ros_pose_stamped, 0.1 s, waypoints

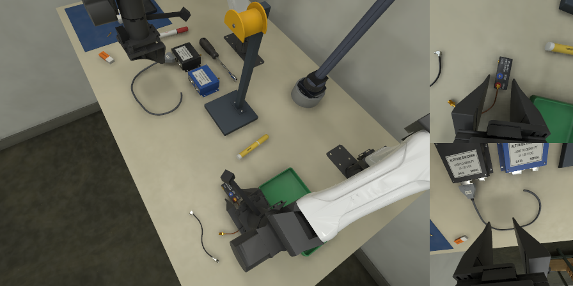R 403 -293 118, 3 -1 -100, -3 100 -1, 44. L 414 168 14, 1 -44 -90, -100 -7 2, 45. Camera 548 231 589, -27 -35 -90, -86 52 5
right_pose: {position: {x: 0.4026, y: -0.2928, z: 0.1178}, orientation: {x: -0.018, y: 1.000, z: -0.006, w: 0.014}}
right_gripper: {position: 0.0440}
left_pose: {position: {x: 0.4139, y: 0.1683, z: 0.0144}, orientation: {x: 0.714, y: -0.663, z: 0.155, w: 0.161}}
left_gripper: {position: 0.0449}

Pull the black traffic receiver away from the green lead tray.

right_pose: {position: {x: 0.4062, y: -0.2746, z: 0.1120}, orientation: {x: -0.076, y: 0.996, z: 0.021, w: 0.048}}
left_pose: {position: {x: 0.4160, y: 0.1680, z: 0.0142}, orientation: {x: 0.713, y: -0.664, z: 0.160, w: 0.158}}
left_gripper: {position: 0.0147}
